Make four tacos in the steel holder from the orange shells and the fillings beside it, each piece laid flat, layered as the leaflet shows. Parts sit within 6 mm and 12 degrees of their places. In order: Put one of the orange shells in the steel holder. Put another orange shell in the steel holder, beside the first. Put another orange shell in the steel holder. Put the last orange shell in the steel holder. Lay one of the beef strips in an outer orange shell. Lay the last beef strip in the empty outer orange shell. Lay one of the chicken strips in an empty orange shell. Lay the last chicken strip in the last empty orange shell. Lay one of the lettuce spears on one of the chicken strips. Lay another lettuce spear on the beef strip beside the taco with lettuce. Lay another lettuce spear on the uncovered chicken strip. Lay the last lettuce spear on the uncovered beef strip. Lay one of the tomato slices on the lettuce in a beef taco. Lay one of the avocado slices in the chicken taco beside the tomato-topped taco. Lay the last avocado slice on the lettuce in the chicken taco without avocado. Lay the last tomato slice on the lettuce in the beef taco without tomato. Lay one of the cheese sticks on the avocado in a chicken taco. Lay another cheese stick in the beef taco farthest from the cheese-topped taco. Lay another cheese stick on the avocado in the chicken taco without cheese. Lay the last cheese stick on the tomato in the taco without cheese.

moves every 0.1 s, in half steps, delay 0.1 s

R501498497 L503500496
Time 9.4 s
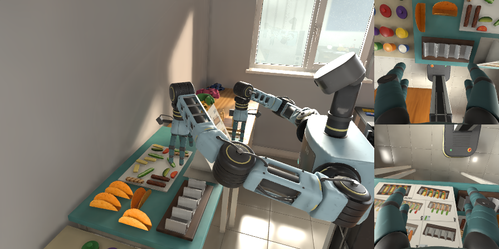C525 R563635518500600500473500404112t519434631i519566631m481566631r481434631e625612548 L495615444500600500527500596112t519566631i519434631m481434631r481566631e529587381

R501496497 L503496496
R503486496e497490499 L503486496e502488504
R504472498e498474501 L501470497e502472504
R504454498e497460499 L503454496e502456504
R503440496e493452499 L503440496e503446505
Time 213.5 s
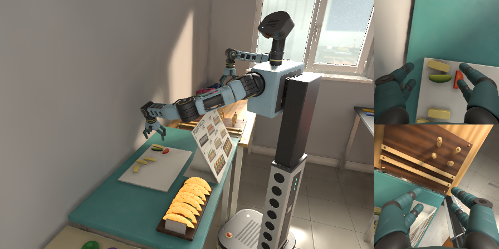C525 R573619667500600500600500507053t519465631i519535631m481535631r481465631e649576675 L455673584509592538598500478083t519550631i519450631m481450631r481550631e503602511

L507572495500494500500
L506570496
L505558498
L504542500
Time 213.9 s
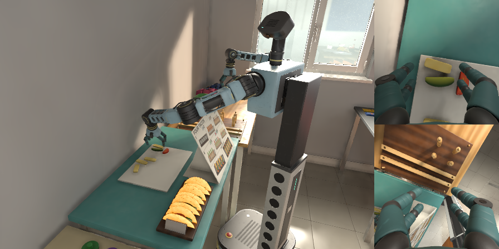C525 R573619667500600500600500507053t519465631i519535631m481535631r481465631e649576675 L456684584508592539598499481083t519550631i519450631m481450631r481550631e504606514

L503526499
L503516499
L496506498
L493502501
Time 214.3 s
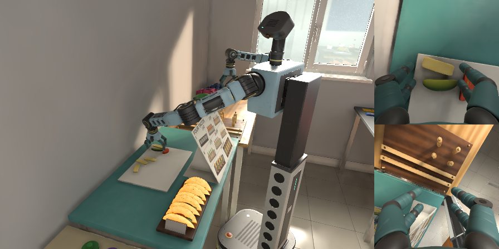C525 R573619667500600500600500507053t519465631i519535631m481535631r481465631e649576675 L455688584508592539598500481083t519550631i519450631m481450631r481550631e504608515

L487498503
L487498503
L490498502
hold
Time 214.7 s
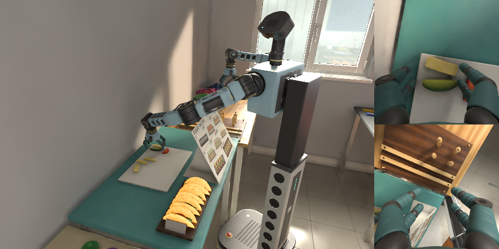C525 R573619667500600500600500507053t519465631i519535631m481535631r481465631e649576675 L453688584508592539598500481083t519550631i519450631m481450631r481550631e504608518

L505500498
L511500497
L513502496
L513504497
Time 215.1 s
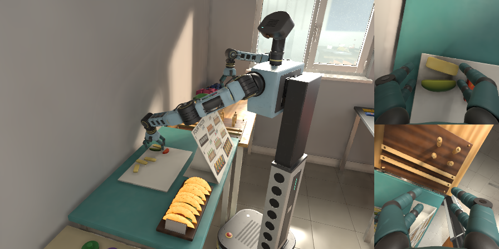C525 R573619667500600500600500507053t519465631i519535631m481535631r481465631e649576675 L454688584508592539598500481083t519550631i519450631m481450631r481550631e504608517

hold
hold
hold
hold
L503500499t500496500i500504500m500505500r500494501
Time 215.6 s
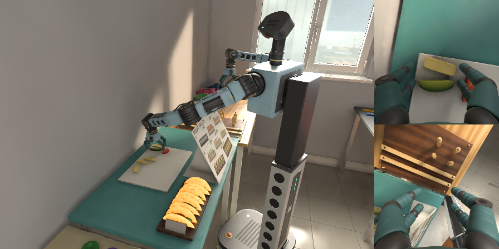C525 R573619667500600500600500507053t519465631i519535631m481535631r481465631e649576675 L455689584508592538598499481083t519550631i519450631m481450631r481550631e505608517

hold
L503498499t500496500i500504500m500505500
Lt500496500i500504500m500505500
Li500504500m500501500r500495500
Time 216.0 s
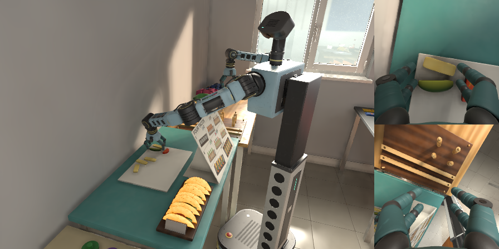C525 R573619667500600500600500507053t519465631i519535631m481535631r481465631e649576675 L455689584508592538598499481074t519545631i519454631m481453631r481547631e504608517

L501500498t500499500i500502500m500503500r500497500
Li500502500m500504500r500497500
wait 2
L501500503499494502500
L498500508499488502500
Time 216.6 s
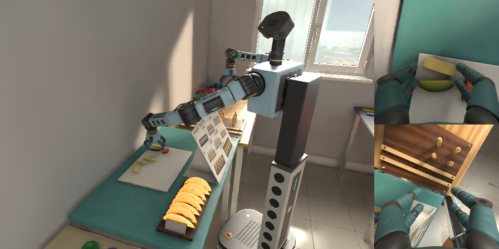C525 R573619667500600500600500507053t519465631i519535631m481535631r481465631e649576675 L455689584508592538598499481070t519544631i519457631m481454631r481546631e505608517

L493500519499476502500
L487500529502466501500
L484500539502456501500t500498500i500503500m500504500r500495500
L483498543502450501500
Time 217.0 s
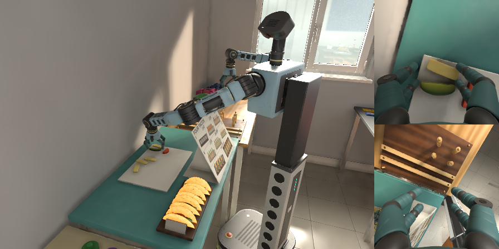C525 R573619666500600500600500507053t519465631i519535631m481535631r481465631e649576675 L453689587502592539600499496070t519544631i519458631m481457631r481545631e504608519

L482498545501448503500t500497500m500503500
L480498544501448503500t500497500i500503500m500503500r500495501
L481498542501450503500t500497500m500503500
L481500537501452503500t500497500i500503500m500503500r500496500
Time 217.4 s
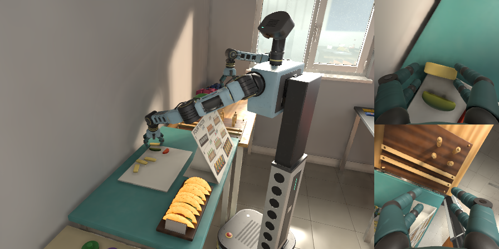C525 R573619667500600500600500507053t519465631i519535631m481535631r481465631e649576675 L449689594491592538597499524063t519540631i519461631m481461631r481541631e504608523

L486500531501460503500i500503500m500503500r500496500
L491498522501470503500t500497500i500503500m500503500r500496500
Lt500500499i500499500m500499500r500499500
L500496504i500499500m500499500
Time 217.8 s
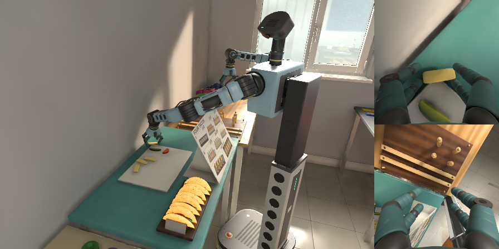C525 R573619667500600500600500507053t519465631i519535631m481535631r481465631e649576675 L447689598484592536591500541058t519537631i519463631m481463631r481537631e505608527

Lt500501500
hold
L501498498500500500500
hold
hold
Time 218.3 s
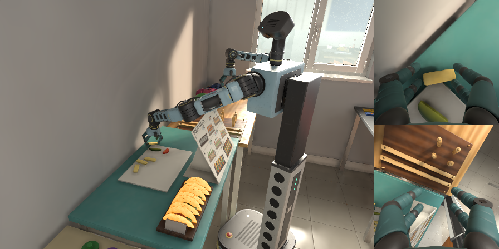C525 R573619667500600500600500507053t519465631i519535631m481535631r481465631e649576675 L447689599483592535591500542059t519538631i519463631m481462631r481538631e505608527

L503498499t500506500i500494500m500494500r500506500
Lt500512500i500487500m500488500r500512500
hold
hold
hold
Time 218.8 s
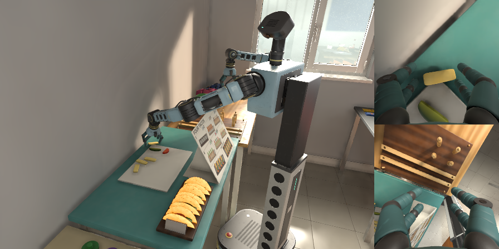C525 R573619667500600500600500507053t519465631i519535631m481535631r481465631e649576675 L447689599483592535591500542081t519549631i519452631m481452631r481548631e505608527

hold
L503496499m500499500
L503486499
L503470499
L504442497
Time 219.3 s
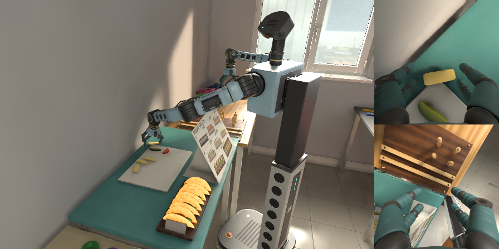C525 R573619667500600500600500507053t519465631i519535631m481535631r481465631e649576675 L447687599483592535591500542084t519550631i519450631m481450631r481550631e504608527

L502416496
L503396499
L503390499
L503406499
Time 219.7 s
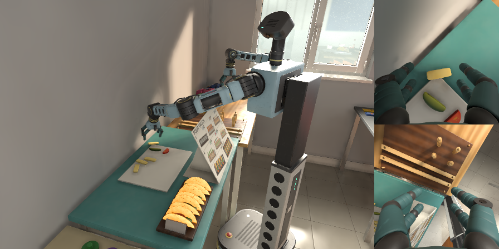C525 R573619667500600500600500507053t519465631i519535631m481535631r481465631e649576675 L447674599483592536591501542084t519550631i519450631m481450631r481550631e502602521

L503430499
L503458499
hold
hold
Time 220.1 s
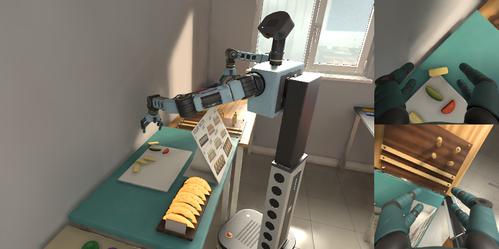C525 R573619667500600500600500507053t519465631i519535631m481535631r481465631e649576675 L447665599483592535591500542084t519550631i519450631m481450631r481550631e501599518

hold
hold
L505498496500506500500
L507500490500512500500
L511504479500524500500
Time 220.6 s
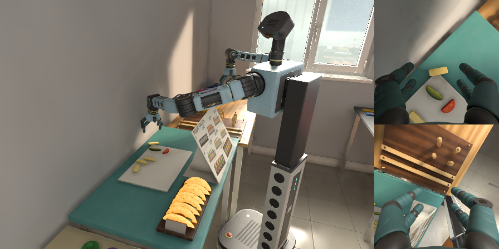C525 R573619667500600500600500507053t519465631i519535631m481535631r481465631e649576675 L447665598484592536592500540084t519550631i519450631m481450631r481550631e501599518

L515508470500534500500
L519512463500542500500
L521514459500548500500
L522514457500550500500
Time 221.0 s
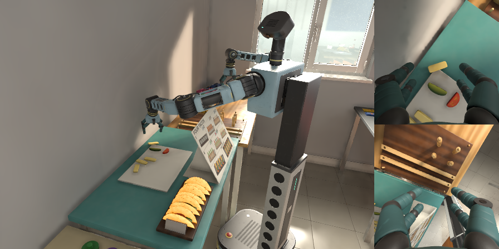C525 R573619667500600500600500507053t519465631i519535631m481535631r481465631e649576675 L449667593491592538598501521084t519550631i519450631m481450631r481550631e501599514

L522514457500552500500
L522514457501550498500
L521512459501546498500
L517510466500538500500
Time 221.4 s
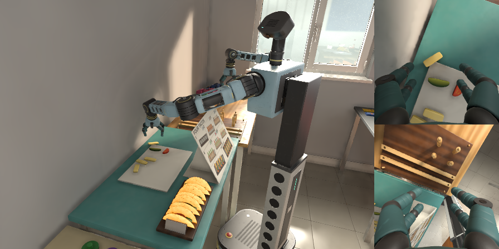C525 R573619667500600500600500507053t519465631i519535631m481535631r481465631e649576675 L453669587502592539600500494084t519550631i519450631m481450631r481550631e502599510

L514508476500528500500
L510504485500518500500
hold
hold
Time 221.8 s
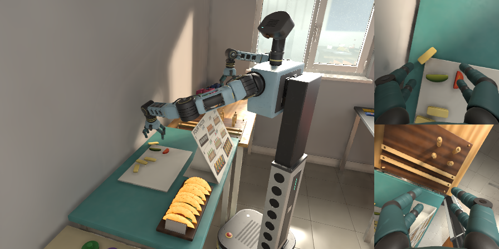C525 R573619667500600500600500507053t519465631i519535631m481535631r481465631e649576675 L454670584507592539598500482084t519550631i519450631m481450631r481550631e502600509

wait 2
L503510499
L503526499
L503552499
L503570499500502500500
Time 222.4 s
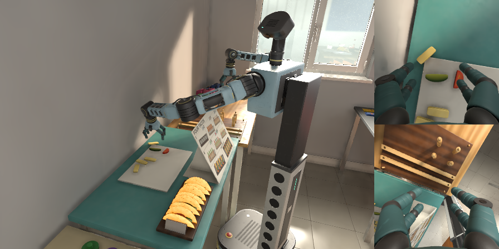C525 R573619667500600500600500507053t519465631i519535631m481535631r481465631e649576675 L454672584507592539598500481084t519550631i519450631m481450631r481550631e502601510

L503578499
L503574499
L503560499
L503546499
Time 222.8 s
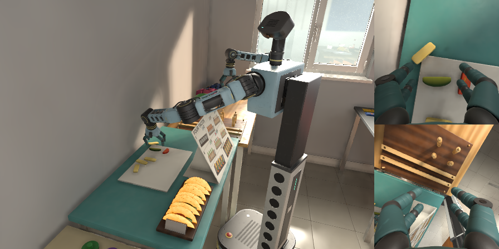C525 R573619667500600500600500507053t519465631i519535631m481535631r481465631e649576675 L454684584508592539598499480084t519550631i519450631m481450631r481550631e504606515

L503526499499500502500
L503512499
hold
hold
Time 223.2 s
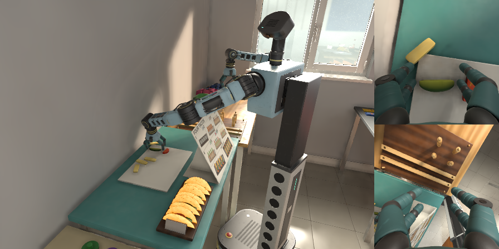C525 R573619667500600500600500507053t519465631i519535631m481535631r481465631e649576675 L454689584508592538598500480084t519550631i519450631m481450631r481550631e504608517

hold
Lt500495500i500504500m500505500r500495500
L501498498
Lt500495500i500504500m500505500r500494500
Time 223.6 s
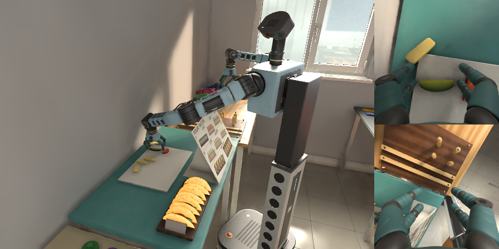C525 R573619667500600500600500507053t519465631i519535631m481535631r481465631e649576675 L454689584508592538598500480078t519546631i519452631m481453631r481549631e504608518

L501498498t500496500i500504500m500504500r500494500
Lt500499500i500502500r500497500
Lt500498500i500503500m500504500r500496500
Lr500496501
Li500502500
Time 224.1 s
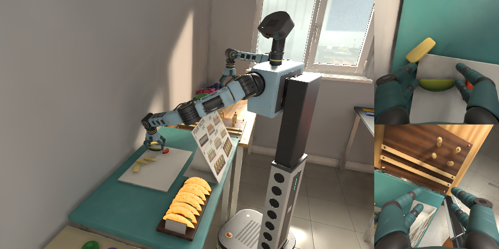C525 R573619667500600500600500507053t519465631i519535631m481535631r481465631e649576675 L454689584508592538598500480070t519543631i519456631m481455631r481545631e504608517

hold
Lm500502500r500498500
Lt500496500i500505500m500501500r500495500
L501500503502494501500
L497500510500488500500r500495500
L494500520500476500500m500503500r500498500
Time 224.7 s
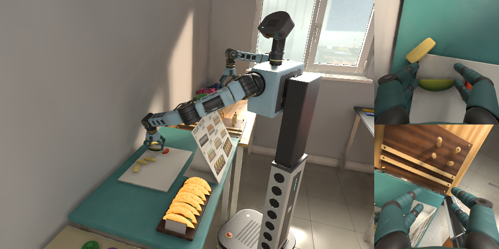C525 R573619667500600500600500507053t519465631i519535631m481535631r481465631e649576675 L454689584507592538598500482062t519539631i519461631m481455631r481543631e504608517

L489500530500464500500t500499500i500502500m500505500r500496500
L485498537501456503500t500499500
L484498541501452503500
L483498543501450503500
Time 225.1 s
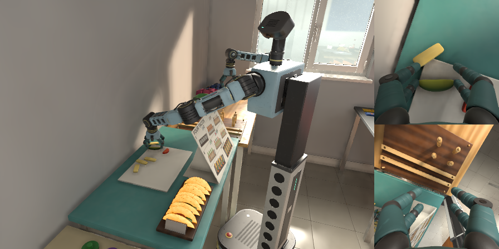C525 R573619667500600500600500507053t519465631i519535631m481535631r481465631e649576675 L452689589499592539600500503060t519538631i519462631m481456631r481543631e504608520

L483500543502448501500
L484498541502448501500
L483498538502450501500
L488498532499460502500
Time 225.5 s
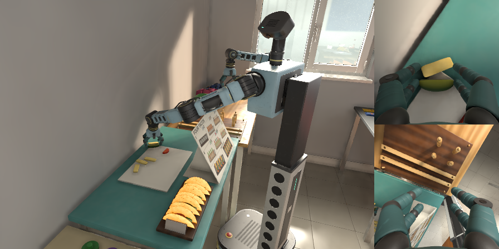C525 R573619667500600500600500507053t519465631i519535631m481535631r481465631e649576675 L448689596489592537595499530059t519538631i519462631m481456631r481543631e504608525

L491498522499472502500
L495498513499484502500
hold
hold
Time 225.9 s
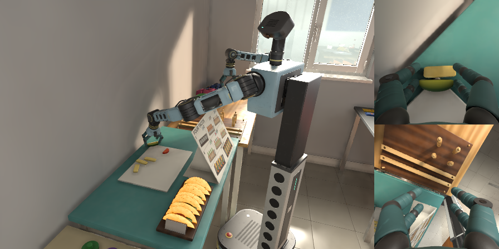C525 R573619667500600500600500507053t519465631i519535631m481535631r481465631e649576675 L447689599484592535591500542059t519538631i519462631m481456631r481543631e504608528

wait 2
L503502499
L503504499
L504508497
L504508497
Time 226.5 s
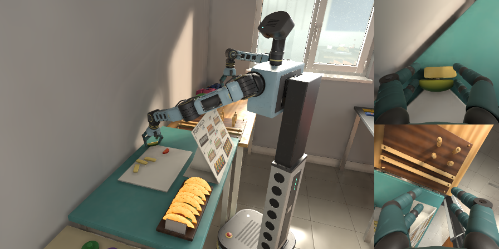C525 R573619667500600500600500507053t519465631i519535631m481535631r481465631e649576675 L447689599483592535591500542059t519538631i519462631m481456631r481543631e505608528

hold
hold
hold
L503498499
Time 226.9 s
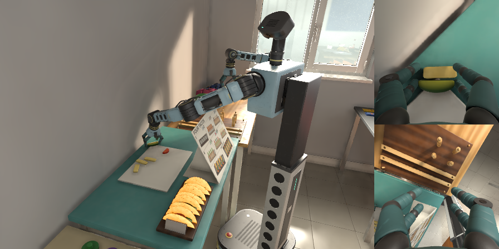C525 R573619667500600500600500507053t519465631i519535631m481535631r481465631e649576675 L447690599484592535591500542059t519538631i519462631m481456631r481543631e505608528

L503484499
L503466499
L501430494502496501500
L504398484502492501500
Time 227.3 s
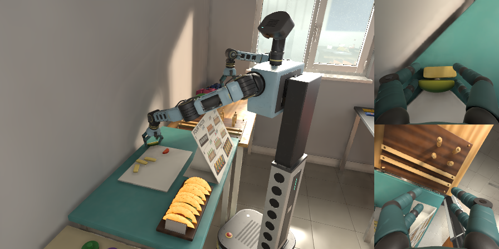C525 R573619667500600500600500507053t519465631i519535631m481535631r481465631e649576675 L447687599483592535591500542059t519538631i519462631m481456631r481543631e504607526

L505380455502480501500
L508380423503468499500
L509408386503454499500
L511440360504442500500
